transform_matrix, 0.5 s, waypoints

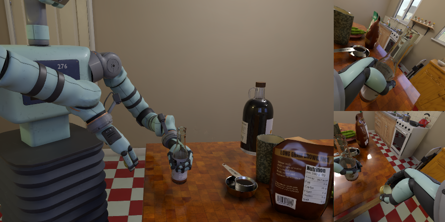R 407 35 140, -15 47 -87, 95 -17 -25, 21, tips 13 21 104, 18 55 105, 3 55 105. L 467 158 93, 34 -88 -35, -89 -42 19, 3, tips 11 -29 100, 19 -46 101, 4 -43 100. Camera 878 -349 429, -64 73 -25, 75 66 0
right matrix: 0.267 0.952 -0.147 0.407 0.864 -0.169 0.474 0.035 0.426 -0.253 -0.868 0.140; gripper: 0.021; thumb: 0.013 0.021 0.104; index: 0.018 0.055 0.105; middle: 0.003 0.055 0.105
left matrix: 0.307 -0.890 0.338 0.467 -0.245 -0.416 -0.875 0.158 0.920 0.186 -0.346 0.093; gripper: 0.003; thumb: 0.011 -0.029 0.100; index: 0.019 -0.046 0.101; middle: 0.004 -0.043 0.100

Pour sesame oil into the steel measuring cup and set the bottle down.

right matrix: 0.226 0.958 -0.174 0.408 0.862 -0.113 0.494 0.028 0.454 -0.262 -0.852 0.128; gripper: 0.006; thumb: 0.015 0.042 0.098; index: 0.017 0.041 0.100; middle: 0.004 0.048 0.103
left matrix: 0.254 -0.906 0.340 0.464 -0.252 -0.401 -0.881 0.152 0.934 0.138 -0.330 0.072; gripper: 0.000; thumb: 0.018 -0.061 0.083; index: 0.017 -0.027 0.092; middle: 0.004 -0.041 0.099
